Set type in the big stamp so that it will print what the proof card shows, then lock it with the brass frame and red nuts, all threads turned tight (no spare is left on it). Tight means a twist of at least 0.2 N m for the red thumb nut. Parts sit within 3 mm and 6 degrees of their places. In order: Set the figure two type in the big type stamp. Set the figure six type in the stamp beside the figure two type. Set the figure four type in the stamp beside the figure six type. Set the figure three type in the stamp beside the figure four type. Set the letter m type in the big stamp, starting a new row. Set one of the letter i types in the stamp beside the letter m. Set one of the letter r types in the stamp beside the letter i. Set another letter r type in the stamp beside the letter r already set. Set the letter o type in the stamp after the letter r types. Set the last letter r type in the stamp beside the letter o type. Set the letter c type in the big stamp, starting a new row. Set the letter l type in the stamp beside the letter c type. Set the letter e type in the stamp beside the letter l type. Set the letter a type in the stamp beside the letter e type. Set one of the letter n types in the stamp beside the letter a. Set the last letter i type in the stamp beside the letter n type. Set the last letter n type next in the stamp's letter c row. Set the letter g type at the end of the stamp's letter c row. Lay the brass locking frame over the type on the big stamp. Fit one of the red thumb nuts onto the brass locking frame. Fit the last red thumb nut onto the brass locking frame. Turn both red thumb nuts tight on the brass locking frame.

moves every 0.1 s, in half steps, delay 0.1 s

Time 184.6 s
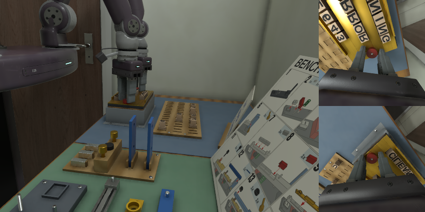C517 R479552428500600499413500549032e445440404 L486553471501600500413501549032e459432469

R500500498500384500500 L498498498500384500500
R498500498500382502500 L498498498500382500500
R498498498500382502500 L498498498500382500500
R498498498500384502500 L498498498500384500500
R498498498500382500500 L498498500500382500500
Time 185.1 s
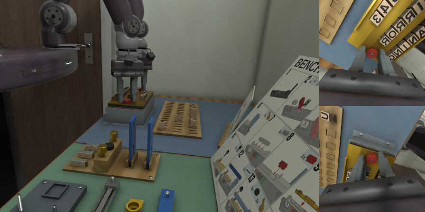C517 R479552428500600499418499443032e446440404 L486553471501600500418501443032e459432469

R498498498500384500500 L498498500500384500500
R498498498500384502500 L498498498500384500500
R498498498500412502492 L498498498500412500492
R498498498500456500500 L500498498500456500500
R498498498500488500492 L500498498500490500492
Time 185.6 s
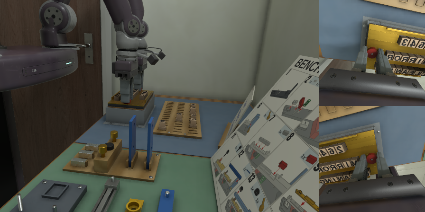C517 R479552428500600499489499401026e445440404 L486553471501600499489499401025e459432469

R498498498500500500500
R498498498500528500492 L500498500502528500492
R498498498500576498500 L500498500502574498500
R498498498500606498500 L500498498500606498500
R498498498500616498500 L498498498500618500500
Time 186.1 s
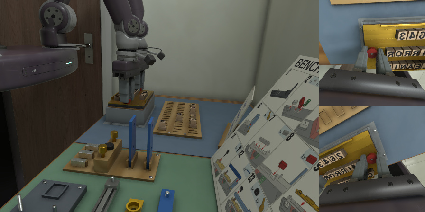C517 R479552428500600499444499417025e445440404 L486553471501600500445500417024e459432469

R498498498500616498500 L498498498500618500500
R498498498500616498500 L498498498500616500500
R498498498500618496500 L498498498500616498500
R500498498500618496500 L498498498500618498500
R500498498501616496500 L498498498500616500500
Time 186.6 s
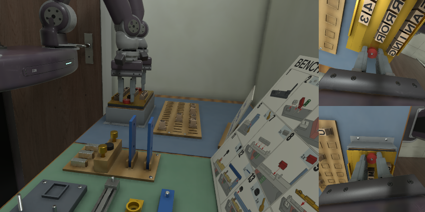C517 R479552428500600498401500513025e445440404 L486553471501600500401501513024e459432469

R500498498501618496500 L498498498500618500500
R500498498500616496500 L498498498500616500500
R500498498500618496500 L498498498500618500500
R500498498500618496500 L498498498500618498500
R500498498500618498500 L496498499500618498500
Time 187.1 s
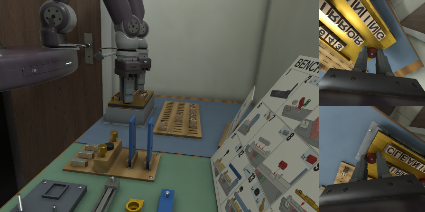C517 R479552428500600499469501595025e445440404 L486553471501600499468501595024e459432469

R500498498500618498500 L496498499502618500500
R500498498500614496500 L498498500502616500500
R500498498500616496500 L498496500500616500500
R500498498500616498500 L498496500500616500500
R500498496500618498500 L498496498500618498500
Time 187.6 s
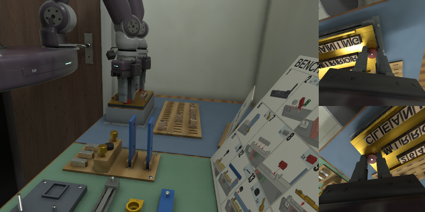C517 R479552428500600499572501570025e445440404 L486553471501600500572500570023e459432469

R500498496500616496500 L498496498500616498500
R498498498500618496500 L498496498500620500500
R498498500500618498500 L498498498500620500500
R500498500500620498500 L498498498500620498500
R500498500501620496500 L498498498500620498500
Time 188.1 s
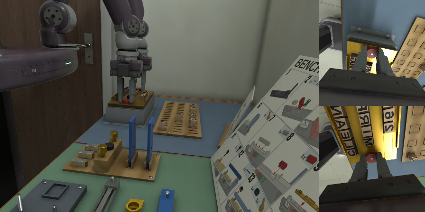C517 R479552428500600498594500467026e445440404 L486553471501600500594499467024e459432469

R500498500501592496500 L498498498500592500500
R500498500500546498500 L498498498500548500500
hold
hold
R500498498500502500510 L498498500502500500510
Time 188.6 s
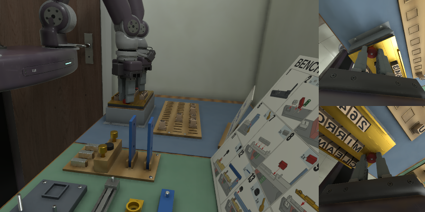C517 R479552428500600498573499432024e445440404 L486553471501600499572499431025e458432469

R500498498500502500508 L498498500502500500507
hold
L498498498
R498498498500492498500 L498498498500492500500
R498498498500450500500 L498498498500450500500
